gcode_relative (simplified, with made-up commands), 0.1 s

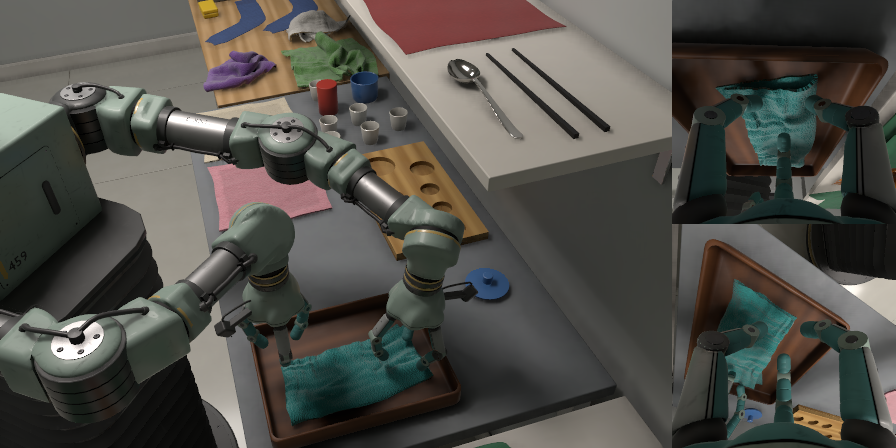R 468 79 99, 0 0 -100, -64 77 0, 44, tips 0 -30 147, 26 15 146, -26 15 147. L 640 179 48, -13 -12 -98, 94 -33 -9, 55, tips 0 36 147, 31 -18 147, -31 -18 146. Base. Camera 864 -454 899, -35 67 -65, 91 42 -6

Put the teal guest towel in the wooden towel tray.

T2 G91 G1 X-0.5 Y0.5 Z-3.1 A0.0 B0.0 C0.0 S55.6
